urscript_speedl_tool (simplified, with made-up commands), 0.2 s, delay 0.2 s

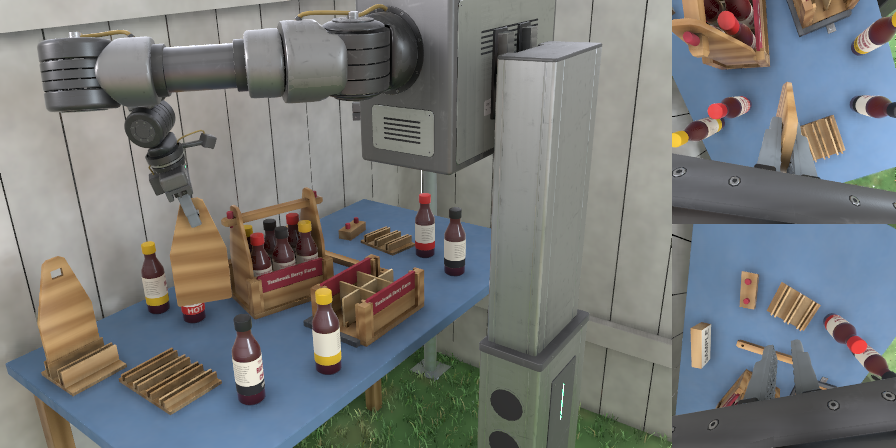R 81 460 1698, 0 100 0, 99 0 -13, 18. L -301 449 1190, 21 96 17, 27 11 -96, 8. Base. Camera 741, -2 37 93, 100 5 0

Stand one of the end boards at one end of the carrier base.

right: speedl(in_tool([0.000, 0.000, 0.000, 0.00, 0.00, 0.00]), a=5)
right: rq_move(214)
left: speedl(in_tool([0.261, -0.077, 0.051, -0.06, 0.12, 0.69]), a=5)
left: rq_move(255)
set_base([0.000, 0.000, 0.00])
